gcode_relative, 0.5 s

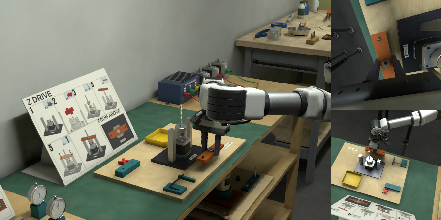R 649 -32 65, 0 -1 -100, 100 0 0, 33. Base. Camera 24 1317 761, 48 -81 -35, -86 -51 0

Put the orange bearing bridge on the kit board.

G91 G1 X0.7 Y0.0 Z-10.2 A0.0 B0.0 C0.0 S0.3
